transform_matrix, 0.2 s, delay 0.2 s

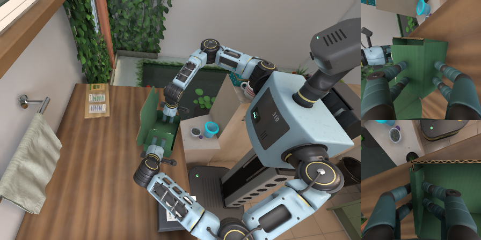R 451 -191 37, -3 -17 -99, 22 96 -17, 2, tips 19 -12 128, 19 6 126, -19 7 127, -19 -11 129. L 496 12 72, -16 -79 -59, 12 58 -81, 51, tips 19 33 131, 19 -34 131, -19 -32 131, -19 33 131. Base. Camera 521 400 743, -14 -63 -76, -98 1 18
right matrix: -0.975 0.219 -0.033 0.451 0.221 0.961 -0.168 -0.191 -0.005 -0.172 -0.985 0.037; gripper: 0.002; thumb: 0.019 -0.012 0.128; index: 0.019 0.006 0.126; middle: -0.019 0.007 0.127; ring: -0.019 -0.011 0.129
left matrix: -0.980 0.119 -0.160 0.496 0.199 0.579 -0.791 0.012 -0.001 -0.807 -0.591 0.072; gripper: 0.051; thumb: 0.019 0.033 0.131; index: 0.019 -0.034 0.131; middle: -0.019 -0.032 0.131; ring: -0.019 0.033 0.131
base: 0.000 0.000 0.000

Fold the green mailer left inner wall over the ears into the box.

right matrix: -0.975 0.220 -0.032 0.450 0.222 0.966 -0.132 -0.191 0.002 -0.136 -0.991 0.036; gripper: 0.000; thumb: 0.019 0.013 0.113; index: 0.020 -0.021 0.110; middle: -0.018 -0.021 0.110; ring: -0.018 0.029 0.089
left matrix: -0.980 0.171 -0.102 0.494 0.199 0.842 -0.502 0.004 0.000 -0.512 -0.859 0.057; gripper: 0.000; thumb: 0.019 0.009 0.125; index: 0.019 -0.001 0.121; middle: -0.019 0.002 0.120; ring: -0.019 -0.003 0.119
